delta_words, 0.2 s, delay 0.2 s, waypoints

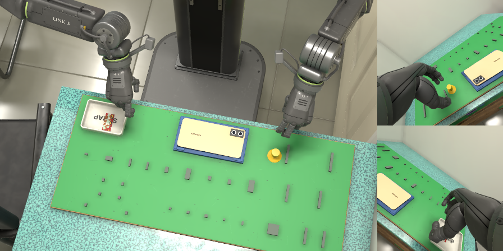R -170 1328 529, 21 98 -2, -13 0 -99, 26, tips 13 13 90, 13 66 91, 6 36 62, -8 34 55, -18 32 50. L 181 1320 476, -17 99 3, 20 0 98, 40, tips 12 -13 105, 20 -65 105, 5 -66 105, -8 -34 55, -18 -33 50. Base. Camera 1462, -3 94 33, 100 3 0

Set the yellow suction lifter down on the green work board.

done
